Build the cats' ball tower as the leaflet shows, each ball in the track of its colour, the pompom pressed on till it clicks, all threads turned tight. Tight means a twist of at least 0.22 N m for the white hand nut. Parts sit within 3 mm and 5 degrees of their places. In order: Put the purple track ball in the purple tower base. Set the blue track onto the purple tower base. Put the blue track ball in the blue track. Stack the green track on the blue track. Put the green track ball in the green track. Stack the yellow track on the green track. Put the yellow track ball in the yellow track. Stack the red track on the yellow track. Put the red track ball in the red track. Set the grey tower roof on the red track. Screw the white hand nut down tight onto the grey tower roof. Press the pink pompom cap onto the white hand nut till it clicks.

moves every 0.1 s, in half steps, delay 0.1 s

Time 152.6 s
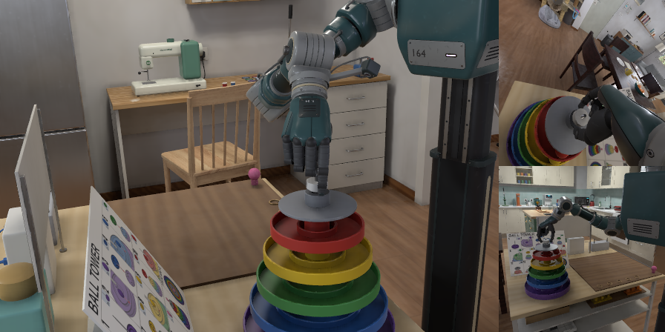C519 R523579461502600502485502401022t507522624i523572625m506545569r490542563l479540557e511560558

Rt499511500i502490499
Rt507512499i495489498
Rt510512499i493488497
Rt510508500i494493498
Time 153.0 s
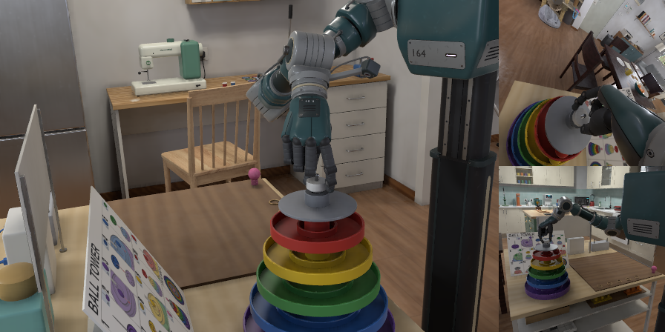C519 R523579461502600502485502401006t497532624i532561625m506545569r490542563l479540557e511560558

Rt511507500i494493498
Rt512507499i493494498
Rt513507498i492495497
Rt514508497i492494497
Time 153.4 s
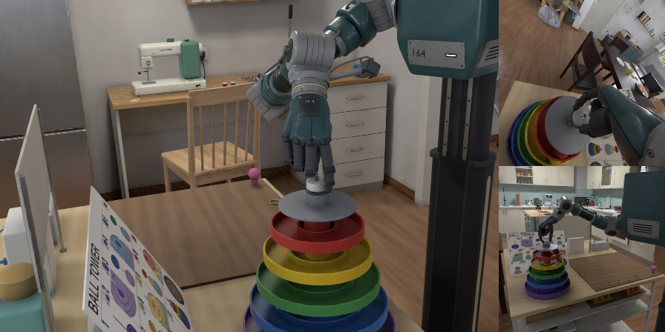C519 R523579461502600502485502401009t500529625i530562625m506545569r490542563l479540557e511560558

Rt514510497i491493497
Rt513511497i492492497
Rt511512497i493491497
Rt508513497
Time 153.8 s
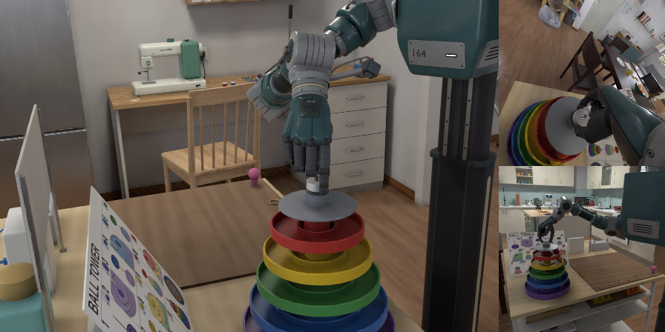C519 R523579460502600502486502401017t512525625i519568625m506545569r490542563l479540557e511560558

Rt503499499i497502500
Rt500496499i498504500
Ri499504500
Rt492498500i506502500
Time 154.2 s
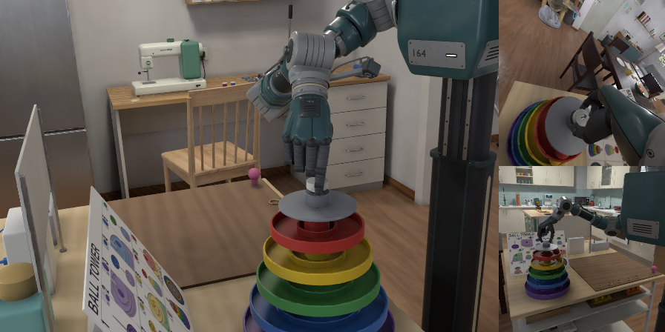C519 R523579461502600502485502401021t517523624i514572625m506545569r490542563l479540557e511560558

R503500500t485502500i514497500
Rt480507500i518493500
Rt485510500i514491500
Rt494510500i505491499
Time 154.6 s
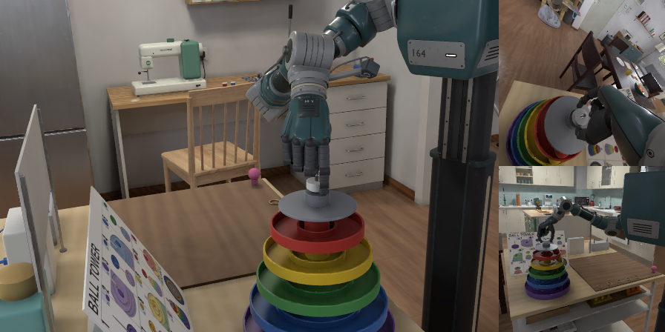C519 R523579461502600502485502401017t499525624i530569625m506545569r490542563l479540557e511560558

Rt504512500i497489499
Rt509512499i493488497
Rt511508500i494491498
Rt511507500i494492498
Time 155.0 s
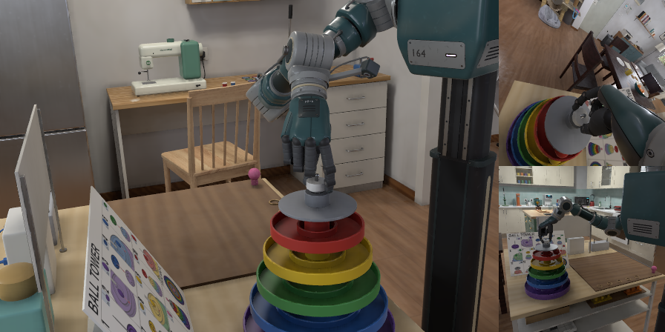C519 R523579461502600502485502401006t497532624i532561625m506545569r490542563l479540557e511560558

Rt512506500i494493498
Rt512507499i492493497
Rt513507498i491493497
Rt514508497i491493496
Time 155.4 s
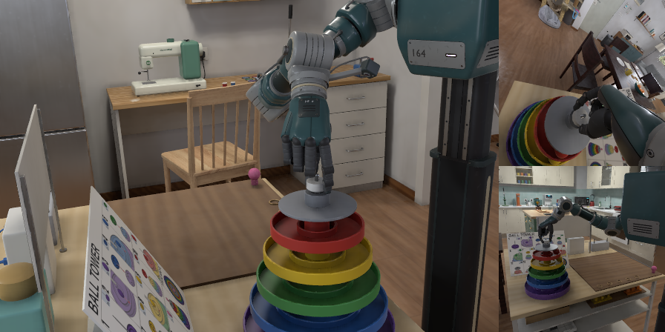C519 R523579461502600502485502401011t501528625i528565626m506545569r490542563l479540557e511560558

Rt514510497i492491497
Rt513512497i493490497
Rt511513497
Rt505500500i496500500
